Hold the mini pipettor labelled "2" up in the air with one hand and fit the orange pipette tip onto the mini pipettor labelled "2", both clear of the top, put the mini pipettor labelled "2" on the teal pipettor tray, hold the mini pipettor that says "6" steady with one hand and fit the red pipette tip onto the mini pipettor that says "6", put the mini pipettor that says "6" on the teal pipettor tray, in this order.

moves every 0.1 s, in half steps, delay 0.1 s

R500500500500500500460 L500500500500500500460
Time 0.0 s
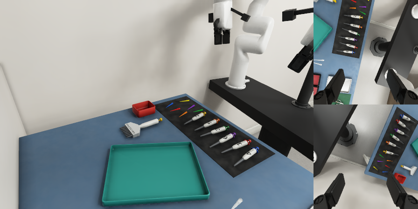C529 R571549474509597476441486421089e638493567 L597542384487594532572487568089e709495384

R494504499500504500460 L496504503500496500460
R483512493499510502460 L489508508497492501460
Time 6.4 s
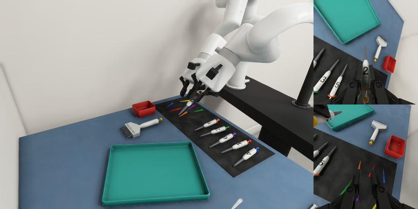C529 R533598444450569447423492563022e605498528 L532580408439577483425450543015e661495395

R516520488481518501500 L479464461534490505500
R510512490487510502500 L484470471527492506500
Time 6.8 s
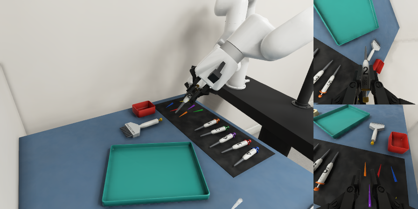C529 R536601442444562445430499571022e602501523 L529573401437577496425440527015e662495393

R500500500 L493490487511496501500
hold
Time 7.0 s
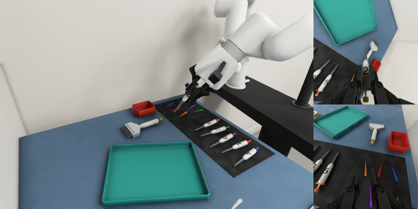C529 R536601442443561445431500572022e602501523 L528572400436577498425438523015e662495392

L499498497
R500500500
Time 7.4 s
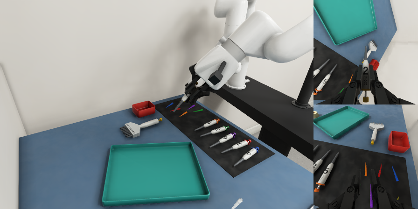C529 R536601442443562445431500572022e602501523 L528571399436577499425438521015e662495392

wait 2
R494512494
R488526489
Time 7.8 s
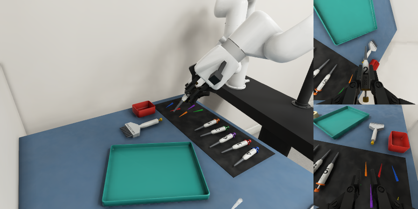C529 R536601442443561445430500572022e601501523 L528571399436577499425438521015e662495392

R481544485
R480546482
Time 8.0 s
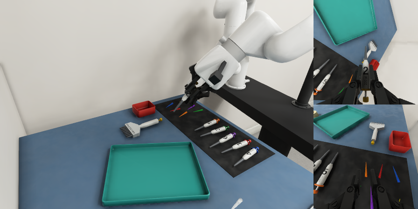C529 R534604441443562445431500572022e598504520 L528571399436577499425438521015e662495392

R486540488
R491524491
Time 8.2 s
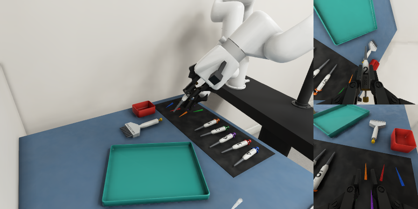C529 R533609439443562445431500572022e595507517 L528571399436577499425438521015e662495392

R497510496
hold
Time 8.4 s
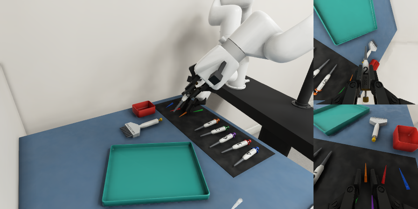C529 R532610438443561445430500572022e594508517 L528571399436577499425438521015e662495392

hold
hold
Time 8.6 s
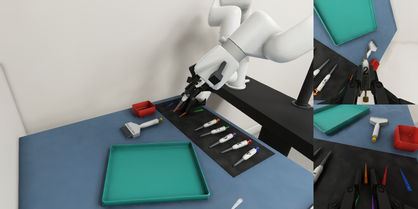C529 R532611438443561445430500572022e594508516 L528571399436577499425438521015e662495392

R500500500500500500490
R500500500500500500490
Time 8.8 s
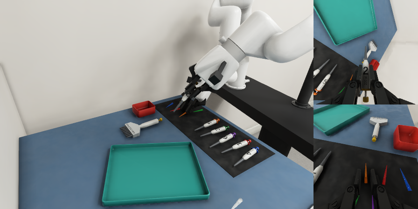C529 R532611438443561445431500572020e594508516 L528571399436577499425438521015e662495392

R500500500500500500480
hold
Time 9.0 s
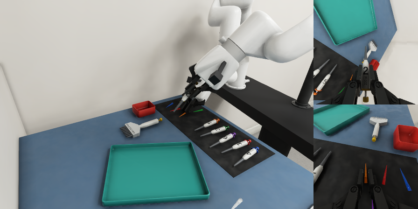C529 R532611438443561445430500572006e594508516 L528571399436577499425438521015e662495392

hold
hold
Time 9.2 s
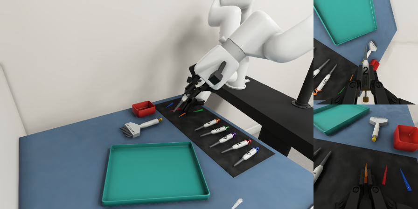C529 R532611438443561445430500572006e594508516 L528571399436577499425438521015e662495392

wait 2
R500486500
R499470497498500499500
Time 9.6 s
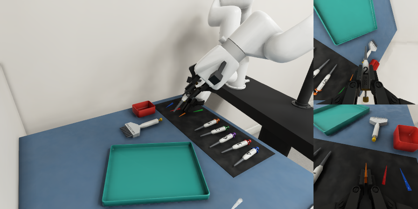C529 R532611438443562445431500572006e594508517 L528571399436577499425438521015e662495392

R490446485495502493500
R482438471492506482500
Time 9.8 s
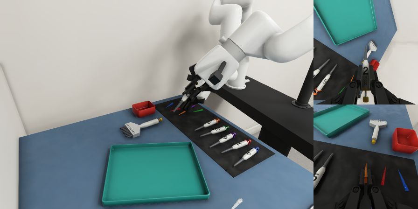C529 R532607437444561445431502572006e596505519 L528571399436577499425438521015e662495392

R469442457486510472500
R466460447483512465500
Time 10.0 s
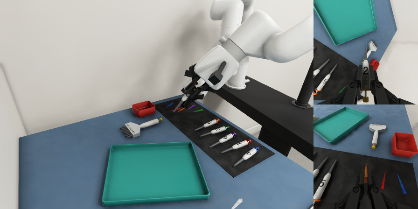C529 R529600434447563444433510574006e598503522 L528571399436577499425438521015e662495392

R464480446482514462500
R462482445480514461500
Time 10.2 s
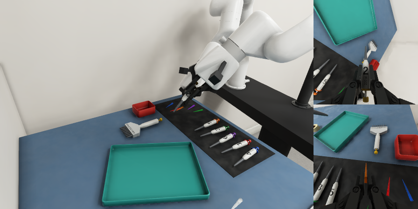C529 R526598429452566442439522576006e596503522 L528571399436577499425438521015e662495392

R463482443480514461500
R462482445480514461500
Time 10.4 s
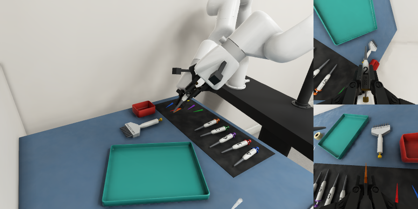C529 R522597423458568440446534577006e593505523 L528571399436577499425438521015e662495392

R464484446481514464500
R464484446481514464500
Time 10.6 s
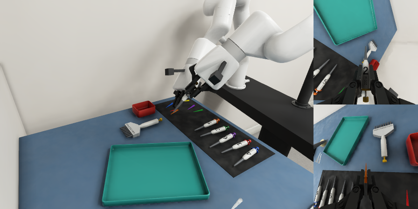C529 R519595418463569438454545577006e590507523 L528571399436577499425438521015e662495392

R464484446479514463500
R464482446480514461500
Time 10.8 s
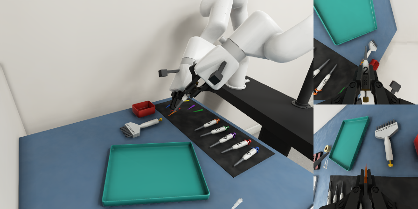C529 R515594413468569435464554576006e586510522 L528571399436577499425438521015e662495392

R464482446480514461500e471534482
R462480445479514463500
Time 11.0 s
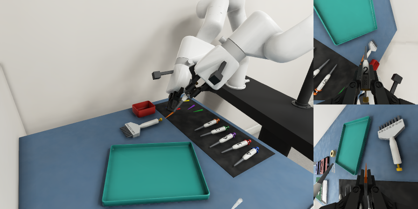C529 R512592408474569432475563573006e583513520 L528571399436577499425438521015e662495392

R465484444481514464500
R462484445481514464500
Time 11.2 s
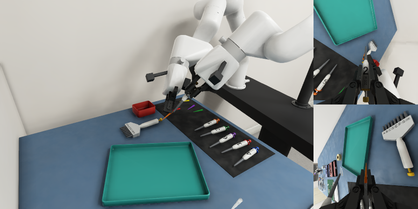C529 R509591403479567429486570570006e581517518 L528571399436577499425438521015e662495392

R465482444481514464500
R470482447481514464500
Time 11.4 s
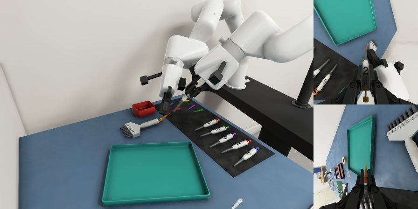C529 R505589397484565426498575566006e579521515 L528571399436577499425438521015e662495392

R486486455482514467500
R504488468483512472500
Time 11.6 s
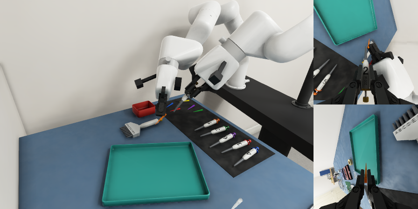C529 R503587393487562423509578562006e577525513 L528571399436577499425438521015e662495392

R518492480487508479500
R522494489490506485500
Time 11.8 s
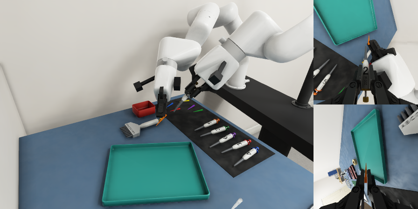C529 R505587390490560420517580557006e576526513 L528571399436577499425438521015e662495392

R519498495494504490500
R516498495497502494500
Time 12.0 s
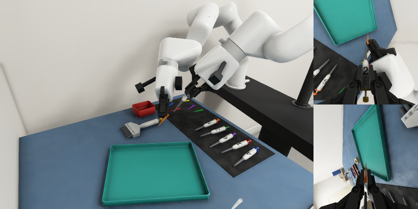C529 R507586390491558419521581555006e576526514 L528571399436577499425438521015e662495392

hold
R502500501499502497500
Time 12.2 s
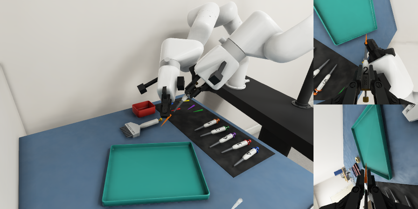C529 R508586390491558419522581555006e576525514 L528571399436577499425438521015e662495392

hold
hold
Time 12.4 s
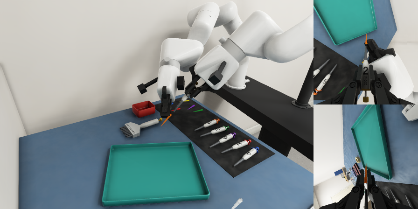C529 R508586390491558419523581554006e576525514 L528571399436577499425438521015e662495392

hold
hold
hold
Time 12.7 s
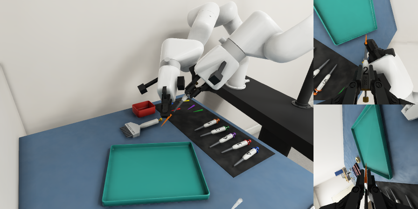C529 R508586390491558419523581554006e576525514 L528571399436577499425438521015e662495392

R503496502497498501500
R509494505497496501500
R508494507497496501500
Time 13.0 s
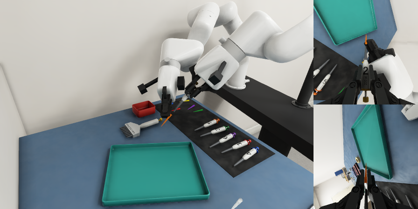C529 R508586390491557418523581554006e576525515 L528571399436577499425438521015e662495392

R509494505497496501500
R505496503
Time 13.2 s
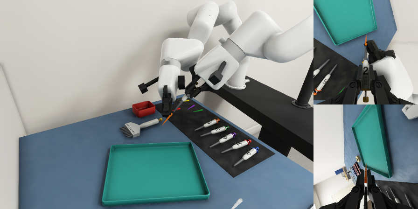C529 R509585390492556418522581554006e576524516 L528571399436577499425438521015e662495392

R503496506
R507496504
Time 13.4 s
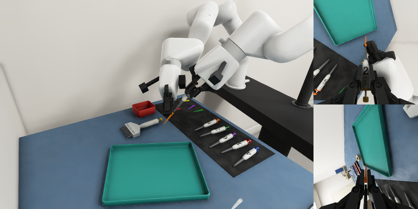C529 R509585391492556417521582553006e576524516 L528571399436577499425438521015e662495392

R508494507
R508492507
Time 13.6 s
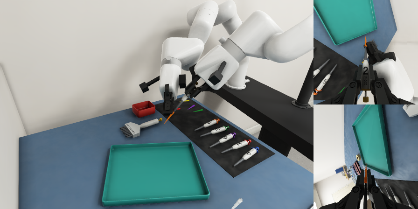C529 R510585391493556417521582553006e576523517 L528571399436577499425438521015e662495392

R510490508
R514488508
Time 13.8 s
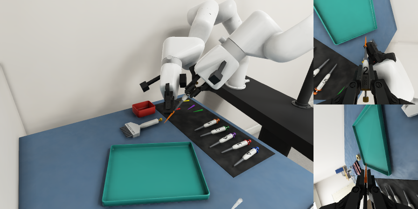C529 R510584392492556417521582553006e576522518 L528571400436577500425438522015e662494392

R516486509
R518486508
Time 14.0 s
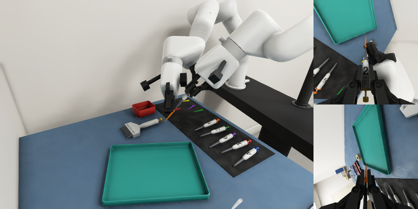C529 R511584393491556418522582553006e577521518 L528571400436577500425438522015e662494392

R518486505
hold
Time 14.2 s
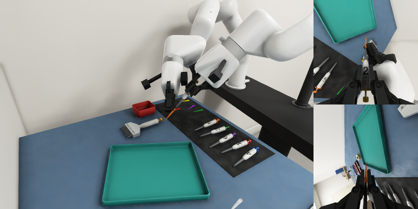C529 R511583394491556418522582553006e577520519 L528571400436577500425438522015e662494392

R512492500
R507498492
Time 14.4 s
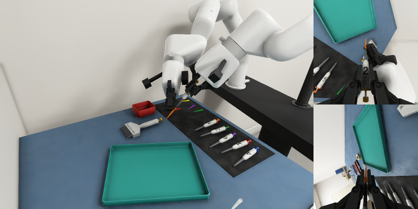C529 R511583395491556418522582553006e577520519 L528570401436577500425438522015e663494392

R501502487
R496506486
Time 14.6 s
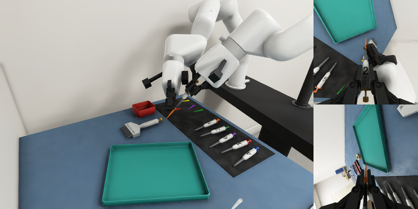C529 R511583394492556418522582553006e577521519 L528571400436577500425438522015e662494392

R492506489
R494504494
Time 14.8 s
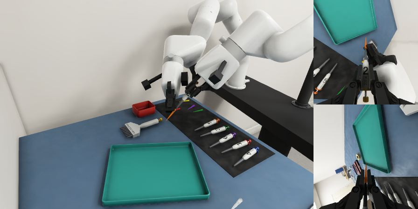C529 R511583393493556417521582553006e576522518 L528571399436577499425438521015e662495392

hold
R499500502
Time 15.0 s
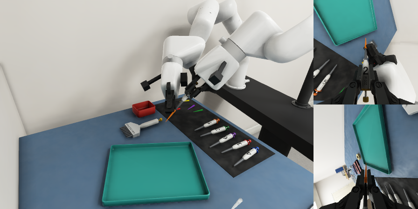C529 R511584392493556417521582553006e576522518 L527571399436577499425438521015e662495392

hold
R501498503
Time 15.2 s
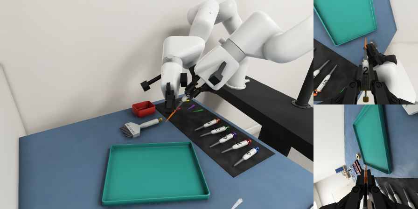C529 R511584392493556417521582553006e576522518 L527571399436577499425438521015e662495392

hold
hold
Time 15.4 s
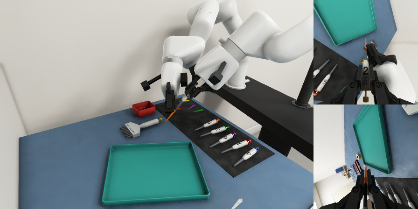C529 R511584392493556417521582553006e576522518 L527571399436577499425438522015e662495392

hold
R500500500500500500516
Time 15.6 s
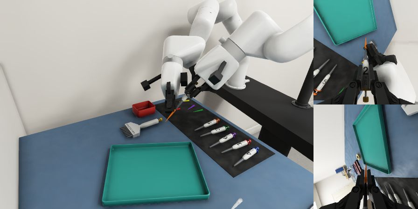C529 R511584392493556417521582553006e576522518 L528571399436577499425438522015e662495392

hold
hold
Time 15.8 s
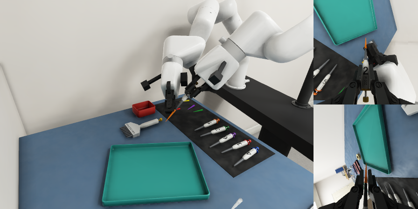C529 R511583392493556417521582553022e576522518 L528571399436577499425438521015e662495392

hold
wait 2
R492496510
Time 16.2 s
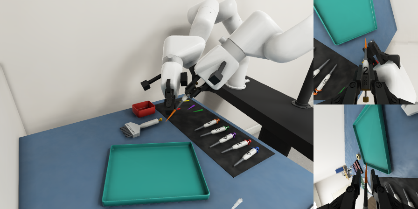C529 R511583392493556417521582553022e576522518 L528571399436577499425438521015e662495392

R482492524
R472490553505500507500 L498506492495504502500
